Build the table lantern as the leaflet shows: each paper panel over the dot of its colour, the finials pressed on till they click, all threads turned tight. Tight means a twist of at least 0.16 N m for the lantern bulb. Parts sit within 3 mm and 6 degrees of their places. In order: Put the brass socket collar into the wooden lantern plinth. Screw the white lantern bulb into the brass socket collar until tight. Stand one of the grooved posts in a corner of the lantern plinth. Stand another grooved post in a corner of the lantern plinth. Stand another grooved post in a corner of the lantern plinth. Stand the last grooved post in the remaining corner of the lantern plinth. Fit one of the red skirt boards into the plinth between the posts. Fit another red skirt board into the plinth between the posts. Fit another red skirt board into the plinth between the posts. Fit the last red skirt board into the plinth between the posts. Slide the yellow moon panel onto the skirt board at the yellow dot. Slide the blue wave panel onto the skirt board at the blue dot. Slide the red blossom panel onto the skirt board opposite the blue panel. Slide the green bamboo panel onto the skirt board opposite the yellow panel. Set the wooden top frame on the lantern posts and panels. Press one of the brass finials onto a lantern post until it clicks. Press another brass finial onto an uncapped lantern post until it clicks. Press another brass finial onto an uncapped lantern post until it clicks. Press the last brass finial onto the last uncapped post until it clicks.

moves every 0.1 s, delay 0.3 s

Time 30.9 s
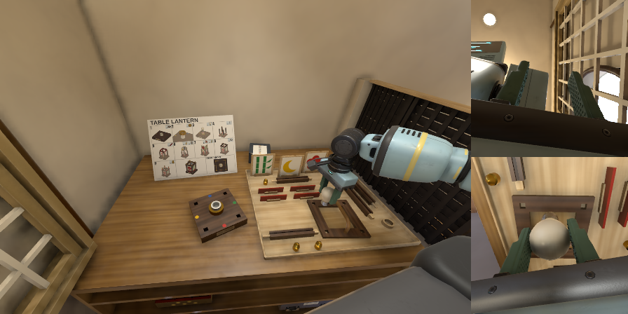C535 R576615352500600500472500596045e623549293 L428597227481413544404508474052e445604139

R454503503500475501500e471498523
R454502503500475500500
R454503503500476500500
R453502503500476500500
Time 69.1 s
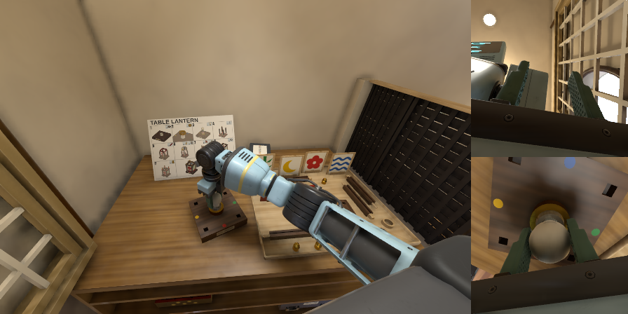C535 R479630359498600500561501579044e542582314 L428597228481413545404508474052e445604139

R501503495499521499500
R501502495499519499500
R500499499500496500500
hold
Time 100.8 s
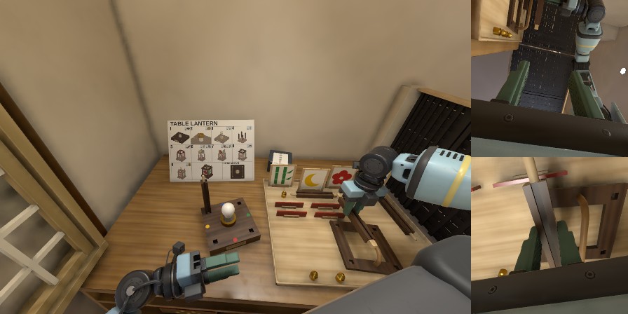C535 R593623341501600501600499503021e634553277 L501610294597499523500400499051e416628214

R450494487500497500500
R450495486499497500500
R450495485500497500500
R450494484500497500500
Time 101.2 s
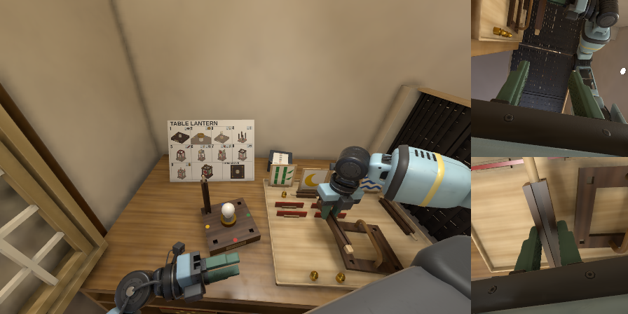C535 R571620335500600501600500506021e630555284 L501610294597499523500400499051e416628214

R451493483500496501500
R451493482500496501500e471506527
R452494480500497500500e467505527
R452493479500497500500e464506527
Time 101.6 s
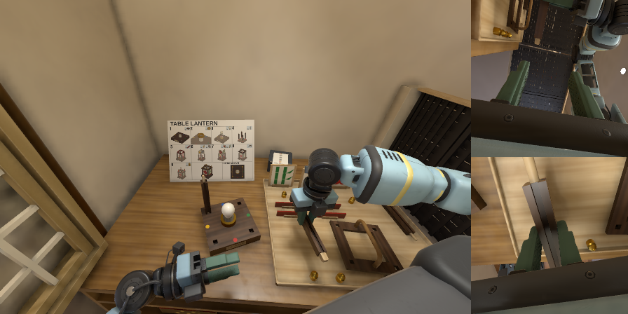C535 R550618328500600500599500511021e621560295 L501610294597499523500400499051e416628214

R453493478500496500500e461506525
R454494477500496500500e459506524
R457493477500496501500
R463494478499497501500
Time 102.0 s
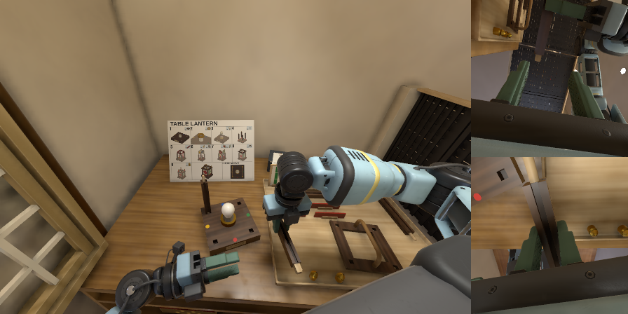C535 R529615320500600500599500516021e607563307 L501610294597499523500400499051e416628214

R471494482500498501500
R480496487500498500500
R489498493
hold
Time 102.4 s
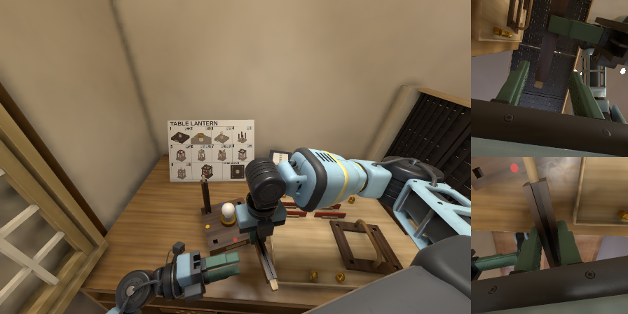C535 R512612310500600500598500521021e590565316 L501610294597499523500400499051e416628214

hold
hold
R493500499
R484500498
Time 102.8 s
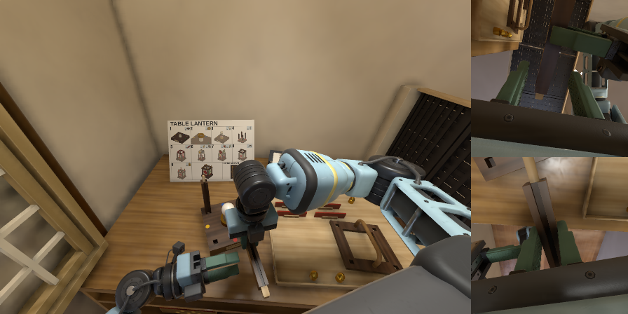C535 R508612308500600500597500523021e583565318 L501610294597499523500400499051e416628214

R476500497
R473500496
R475500496
R481499497
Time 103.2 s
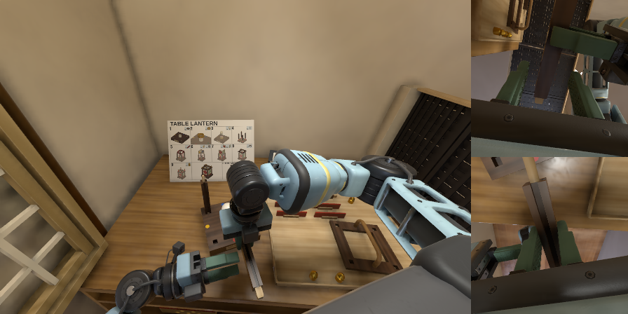C535 R503612307500600500597500523021e580566319 L501610294597499523500400499051e416628214

R489499499
R496500500500501501500
hold
R501500500500500500500 L500500500500500500460
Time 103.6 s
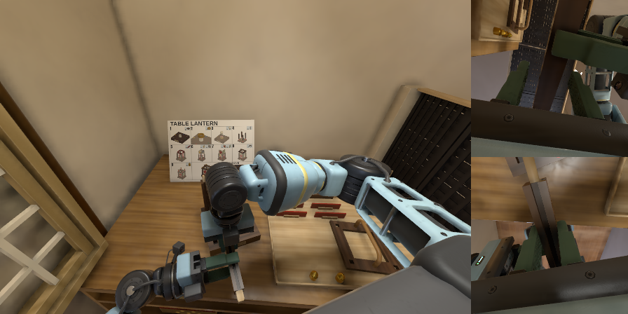C535 R494612306500600500597500523021e569567321 L501610294597499523500400499051e416628214

L500500500500500500460
L500500500500500500460
L500500500500500500465
hold
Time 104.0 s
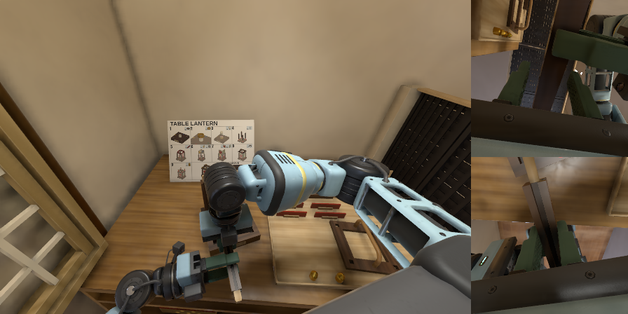C535 R493612306500600500598500522021e568567321 L501610294597499523500400499042e416628214

hold
R500500500501500500500
hold
hold
R500501500500500500525
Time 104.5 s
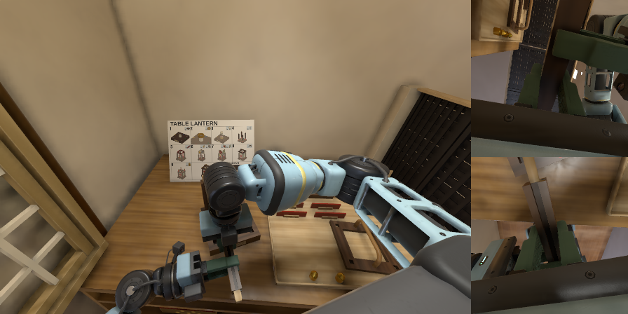C535 R493612306500600500597500522021e568567321 L501610294597500523500400499021e416628214

hold
hold
hold
hold
